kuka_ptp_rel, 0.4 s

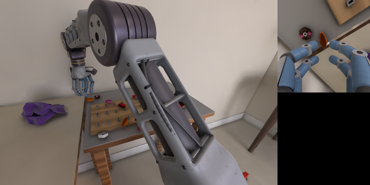R joints -22 37 63 0 79 -125, 930 255 59, 1 1 -100, -84 53 -1, 23, tips 18 -20 147, 18 19 146, -18 19 146, -18 -19 147. Torso joints 125. Base. Head -19 28. Camera 328 160 344, 83 -29 -47, -33 -94 0

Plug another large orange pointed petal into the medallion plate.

PTP_REL {A1 -0.60, A2 0.87, A3 -0.63, A4 -0.13, A5 -0.07, A6 -4.30}
GRIP(22.4)
